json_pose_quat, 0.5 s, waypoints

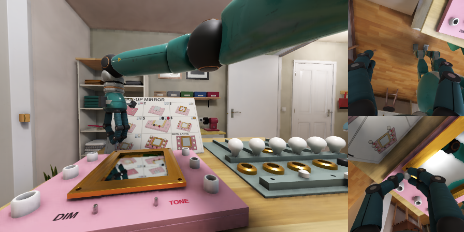R 608 24 88, -1 0 -100, -77 -64 0, 7, tips 0 -13 145, 12 11 146, -12 11 147. L 320 301 218, 0 0 -100, 0 -100 0, 126, tips 0 75 145, 12 -74 147, -12 -74 147. Base. Head -20 2. Camera 185 -30 173, 94 -34 -3, -34 -94 0
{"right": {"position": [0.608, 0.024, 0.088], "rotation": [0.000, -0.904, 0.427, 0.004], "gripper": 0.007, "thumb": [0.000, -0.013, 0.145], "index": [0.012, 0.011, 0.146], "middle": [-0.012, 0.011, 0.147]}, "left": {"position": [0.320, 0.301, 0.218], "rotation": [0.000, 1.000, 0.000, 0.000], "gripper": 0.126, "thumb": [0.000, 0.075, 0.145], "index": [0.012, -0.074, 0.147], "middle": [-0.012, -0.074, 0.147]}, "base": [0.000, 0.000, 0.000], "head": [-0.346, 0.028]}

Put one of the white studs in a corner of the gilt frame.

{"right": {"position": [0.608, 0.023, 0.086], "rotation": [0.001, -0.904, 0.427, 0.002], "gripper": 0.000, "thumb": [0.000, -0.006, 0.142], "index": [0.012, 0.006, 0.144], "middle": [-0.012, 0.005, 0.144]}}
